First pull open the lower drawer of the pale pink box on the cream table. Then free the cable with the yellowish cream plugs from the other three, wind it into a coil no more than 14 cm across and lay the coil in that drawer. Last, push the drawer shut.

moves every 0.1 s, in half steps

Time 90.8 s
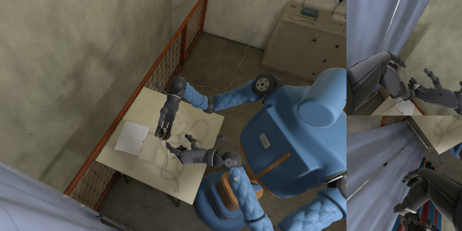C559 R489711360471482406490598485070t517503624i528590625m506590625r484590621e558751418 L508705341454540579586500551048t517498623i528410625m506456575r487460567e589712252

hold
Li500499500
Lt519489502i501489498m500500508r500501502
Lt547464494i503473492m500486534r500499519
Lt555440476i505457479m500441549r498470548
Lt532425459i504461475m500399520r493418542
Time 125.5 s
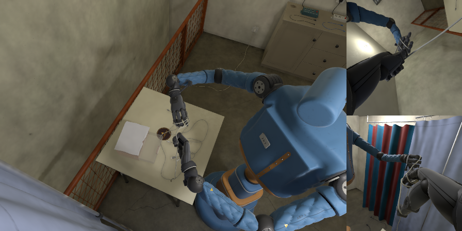C559 R524746391542574448480451415059t513508621i527584625m506584624r484584621e576739462 L498726350415500552448500415000t565405579i525446580m506445584r486448581e590729263

R588436498483474472500t505490499m500501500
R580426495478476472500
R570420490476480472500t504490499r499509500
R562416483473484473500t504491499e507512495
R551408478468488473500t504491499r499510500
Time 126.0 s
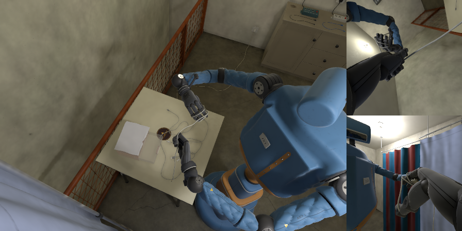C559 R543728390566553446483441421060t515507621i527584625m506584624r484583621e580741463 L498726350415500552448500415000t565405579i525446580m506445584r486448581e590729263

R539406475468494475500e501544461
R527404468467500477500t504490499r499510499e496568431
R513404464466504479500r499511499e487570413
R502404459465508481500e482552418
R496406454466512483500e480542414
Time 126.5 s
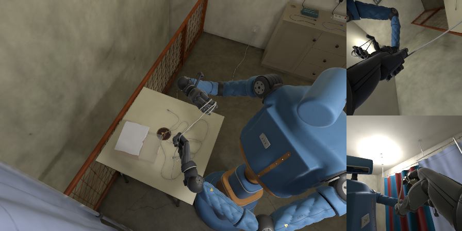C559 R549699381574517435469423445060t517507621i527584625m506584624r484583621e578755447 L498726350415500552448500415000t565405579i525446580m506445584r486448581e590729263

R489410450468516484500e477530420
R475414446469522487500r499512499
R464420442470526488500
R452426439473530491500
R441434438477532493500r499513498
